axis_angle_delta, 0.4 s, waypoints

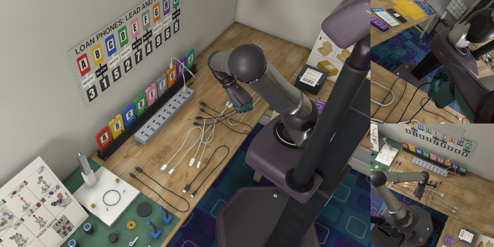R 292 -2 180, 0 0 -100, -99 -15 0, 0, tips 18 44 104, 18 56 109, 7 45 63, -10 43 56, -22 42 51. Base. Camera -175 811 1168, 45 -47 -76, -72 -69 0

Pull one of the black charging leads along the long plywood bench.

position: 3.3 1.3 7.8; thumb: 0.1 0.9 -0.4; index: 0.3 -1.3 -0.9; middle: 0.0 -0.1 0.2; ring: 0.0 0.0 0.0; little: 0.1 -0.1 0.1
base: 0.0 0.0 0.0
